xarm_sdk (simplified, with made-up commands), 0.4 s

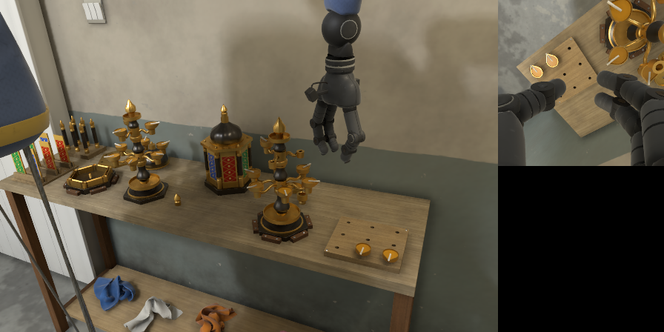R 684 -364 261, 0 -1 -100, 37 93 0, 37, tips 0 -31 177, 15 29 178, -15 29 178. Camera -69 -799 643, 65 62 -44, 67 -74 -6
arm.set_servo_cartesian([683.6, -364.5, 260.8, -179.7, 0.4, 158.2])
arm.set_gripper_position(206)
arm.move_thumb(0.0, -30.5, 176.5)
arm.move_index(15.2, 28.7, 177.8)
arm.move_middle(-15.2, 29.0, 178.1)

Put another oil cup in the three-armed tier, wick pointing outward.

arm.set_servo_cartesian([684.7, -441.8, 187.9, -179.7, 0.3, 181.3])
arm.set_gripper_position(207)
arm.move_thumb(0.0, -29.8, 176.5)
arm.move_index(15.2, 28.8, 177.7)
arm.move_middle(-15.2, 29.1, 178.0)
